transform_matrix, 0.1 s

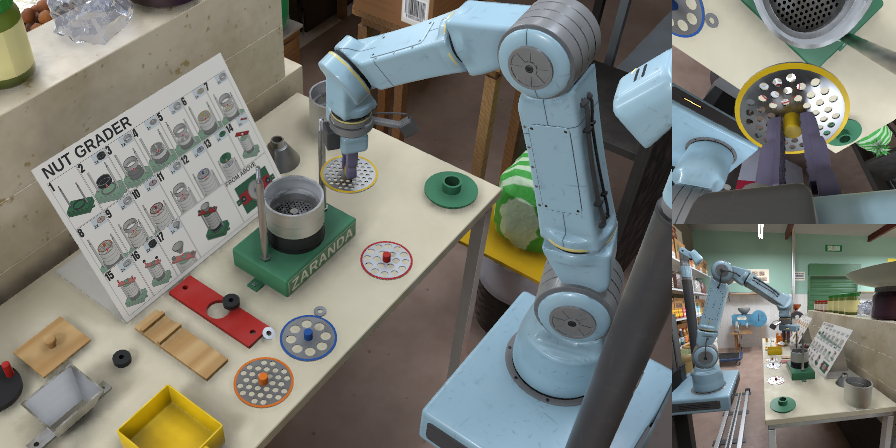R 466 36 215, 1 0 -100, 81 -58 0, 14. Base. Camera -159 844 1091, 45 -55 -70, -78 -63 0
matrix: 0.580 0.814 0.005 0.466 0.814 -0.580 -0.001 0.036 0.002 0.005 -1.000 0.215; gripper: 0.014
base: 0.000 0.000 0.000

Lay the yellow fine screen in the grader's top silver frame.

matrix: 0.581 0.814 0.005 0.501 0.814 -0.581 0.002 0.065 0.005 0.003 -1.000 0.219; gripper: 0.000
